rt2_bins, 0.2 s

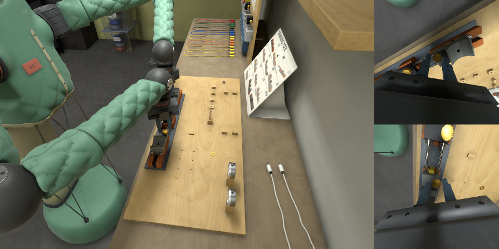R 663 -105 105, 0 0 -100, 91 41 0, 28. L 628 120 104, 0 0 -100, 65 76 0, 28. Base. Camera 866 -743 720, -13 73 -67, 99 15 -3

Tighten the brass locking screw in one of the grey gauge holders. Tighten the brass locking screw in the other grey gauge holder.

0 128 129 128 128 128 210 190 128 128 128 129 128 210 190 128 128 128
